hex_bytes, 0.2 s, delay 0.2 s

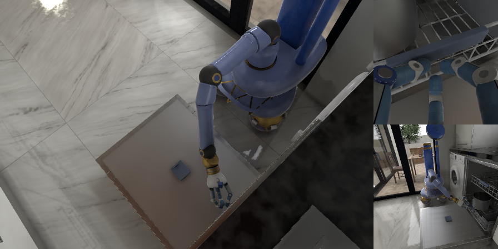R 105 1288 195, 26 47 -84, -90 44 -4, 14, tips 0 -16 147, 12 7 146, -13 7 146. Camera 1574, -4 91 42, 100 5 0

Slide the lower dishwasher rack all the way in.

841713943800800800E16800800800800800800800800800
